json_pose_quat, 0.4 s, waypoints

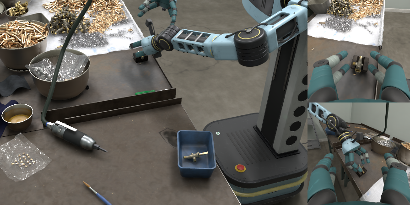R 458 -130 151, 60 75 -27, 80 -57 21, 112, tips 19 -66 131, 19 66 131, -19 66 131, -19 -66 131. L 537 -80 50, 25 -76 -60, -96 -27 -5, 50, tips 19 34 131, 19 -33 131, -19 -31 130, -19 31 131. Camera 939 1305 919, -25 -75 -61, -95 30 1
{"right": {"position": [0.458, -0.130, 0.151], "rotation": [0.199, -0.676, -0.420, -0.571], "gripper": 0.112, "thumb": [0.019, -0.066, 0.131], "index": [0.019, 0.066, 0.131], "middle": [-0.019, 0.066, 0.131], "ring": [-0.019, -0.066, 0.131]}, "left": {"position": [0.537, -0.080, 0.050], "rotation": [0.252, 0.704, -0.550, 0.371], "gripper": 0.050, "thumb": [0.019, 0.034, 0.131], "index": [0.019, -0.033, 0.131], "middle": [-0.019, -0.031, 0.130], "ring": [-0.019, 0.031, 0.131]}}

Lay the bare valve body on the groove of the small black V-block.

{"left": {"position": [0.538, -0.080, 0.056], "middle": [-0.019, -0.032, 0.131], "ring": [-0.019, 0.032, 0.131]}}
